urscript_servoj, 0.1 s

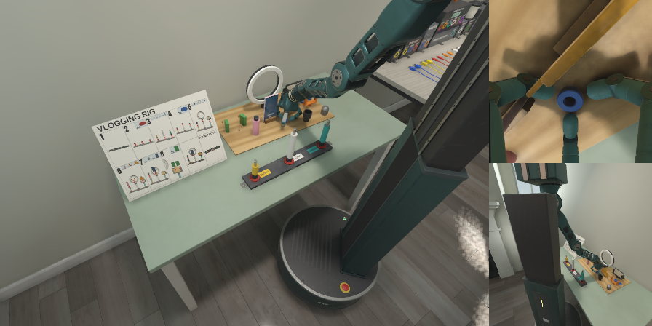R joints 57 21 36 49 -21 118, 350 -343 9, 8 -4 -100, -82 57 -8, 41, tips 0 -29 137, 25 14 137, -25 14 136. Torso joints 838. Base. Camera 303 674 846, 16 -64 -76, -97 -24 0
servoj([0.9866, 0.3598, 0.6322, 0.8535, -0.3692, 2.0528])
rq_move(184)
set_thumb([0.000, -0.029, 0.137])
set_index([0.025, 0.014, 0.137])
set_middle([-0.025, 0.014, 0.136])
set_torso([0.838])
set_base([0.000, 0.000, 0.0000])

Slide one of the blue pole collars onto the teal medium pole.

servoj([0.9880, 0.3625, 0.6213, 0.8734, -0.3651, 2.0314])
set_thumb([0.000, -0.028, 0.136])
set_base([0.000, 0.000, 0.0003])
